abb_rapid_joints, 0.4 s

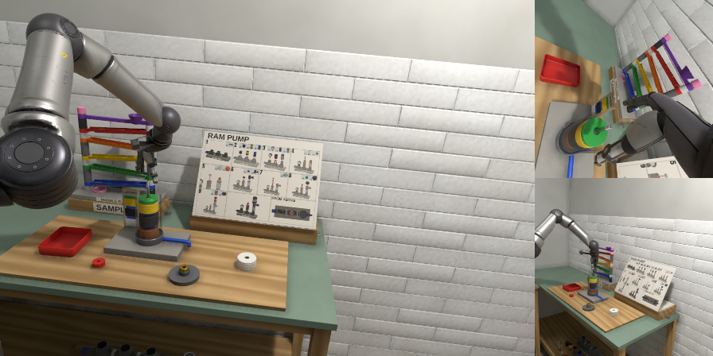R joints 135 0 -48 106 -91 58 63, 470 -354 247, 0 0 -100, 95 32 0, 81, tips 12 -10 103, 20 89 104, 5 89 105, -8 34 56. Torso joints 800. Base. Camera -521 -266 611, 85 -40 -34, -40 -91 9
MoveAbsJ [134.6,-0.2,-48.3,105.7,-90.6,58.5,63.5], vmax, fine, tool0;
g_MoveTo 80.6;
Set_thumb [12.3,-9.8,103.3];
Set_index [19.7,88.7,104.5];
Set_middle [5.2,88.8,105.1];
Set_ring [-8.2,33.8,55.6];
Set_torso [800.5];
Set_base [0.0,0.0,0.0];

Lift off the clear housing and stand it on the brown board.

MoveAbsJ [132.7,1.2,-46.9,105.5,-88.4,57.3,60.9], vmax, fine, tool0;
Set_thumb [12.2,-9.3,103.8];
Set_index [19.6,88.7,104.1];
Set_middle [5.1,88.3,105.8];
Set_ring [-8.2,33.8,55.7];
